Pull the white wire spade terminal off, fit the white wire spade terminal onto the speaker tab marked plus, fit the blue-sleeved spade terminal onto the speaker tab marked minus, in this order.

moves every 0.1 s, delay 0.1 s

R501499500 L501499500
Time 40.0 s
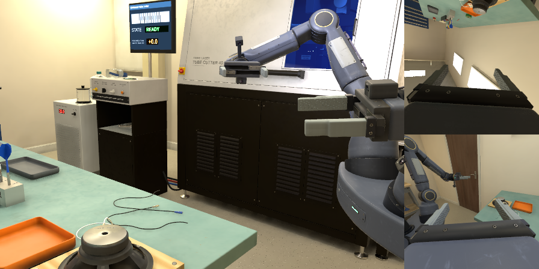C512 R528513519500507400400499500110e599476574 L535521383402507516485512402110e630460411

L499501501497500500500
L497502502493501499495
L493504503488501499500
L490506504483502499490
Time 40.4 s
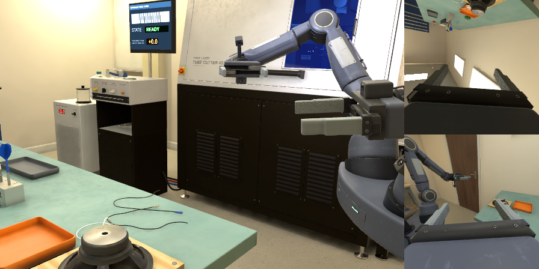C512 R528513519500507400400499499110e599477574 L532522384402510516484502401105e630460411

L487509506477503498500
L483510507472504497495
L481510508471505497500
L481511509469506497495
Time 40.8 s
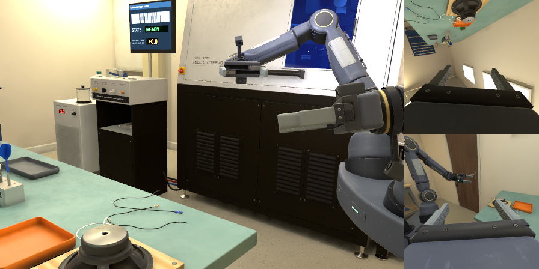C512 R528513519500507400400499500110e599477574 L525527387404521516477464409095e629460408

L482512508469507497500
L482512508470509496495
L482512508470510496500
L481511508470510497495
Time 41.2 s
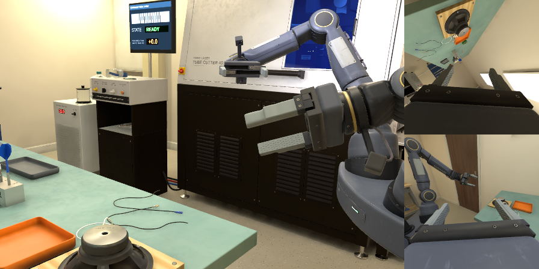C512 R528513519500507400400499500110e599476574 L516532391407534516464430439085e625461404

L481511509471511497500
L482511509472512496495
L482511508472513496500
L481511508472514497495
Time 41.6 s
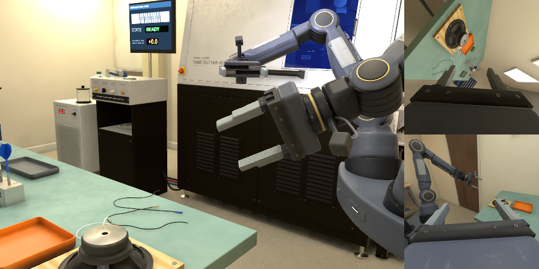C512 R528513519500507400400499500110e599476574 L507538395413546515452414482075e619463398

L481511508472515497500
L482511508473516496495
L482511508474517496500
L481511508474518496495
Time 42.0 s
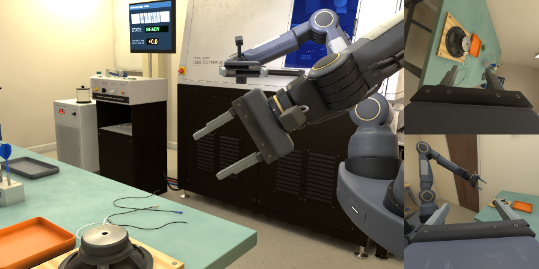C512 R528513519500507400400499500110e599476574 L498543398419557514448420531065e610465394

L482511508474518496500
L483511509475519496495
L483512508476520496500e471502513
L482512507476521496495e471504514
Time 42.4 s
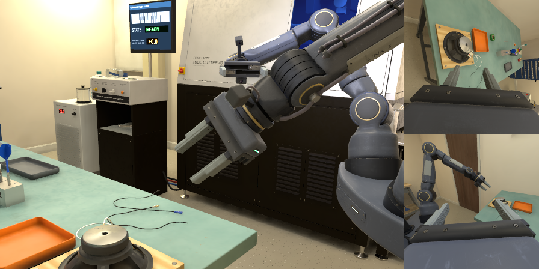C512 R528513519500507400400499500110e599476574 L489548402428568513459443571055e598467397

L482511508477522496500
L483511508478522495495
L482510508478523495500
L482510508479523495495
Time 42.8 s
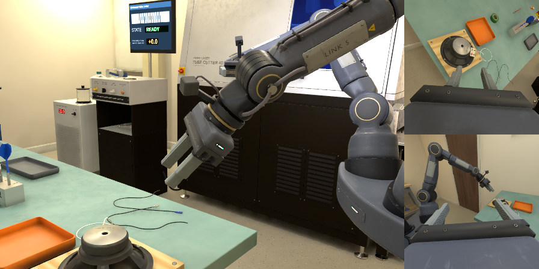C512 R528513519500507400400499500110e599476574 L481553405437577511486475596045e586470402

L482511508480524495500
L482511508482525496495
L482511508482526495500
L483510508483525495495
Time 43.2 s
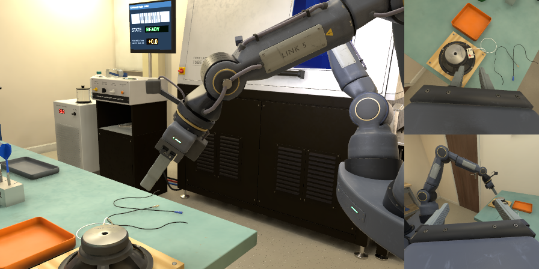C512 R528513519500507400400499500110e599476574 L472558409448585510523503597035e574476404

L482510509484526495500
L482510508485527495495
L482510507486527494500
L482510508486528494495
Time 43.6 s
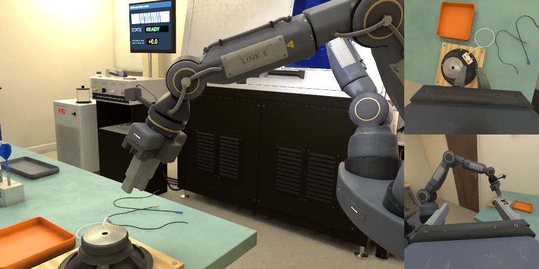C512 R528513519500507400400499500110e599476573 L464563412460591508561520577025e562486406

L482510509487529495500
L482510508488529495497
L484509507490526494500
L486508506492522495500
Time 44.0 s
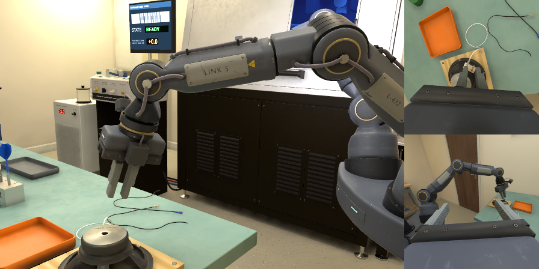C512 R528513519500507400400499500110e599476573 L456568416472596506589524540017e550500410

L489506505494518497500
L494503503496512498500
L497501502498507499500
L498500501499504499500
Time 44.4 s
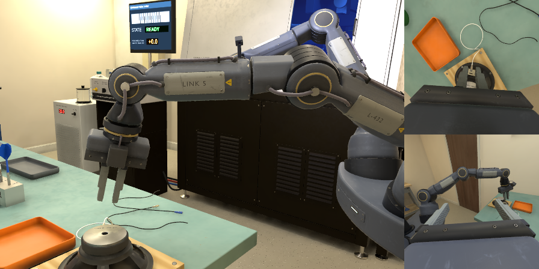C512 R528513519500507400400499500110e599476573 L452570418477597505596522520017e544510414

hold
L501500500
hold
hold
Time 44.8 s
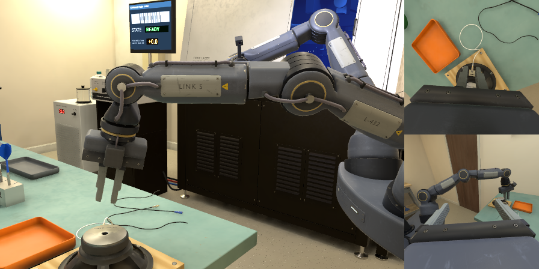C512 R528513519500507400400499499110e599476573 L452570418478597505596521518017e543512415

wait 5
L502499500
L503498500
hold
hold
L501500499
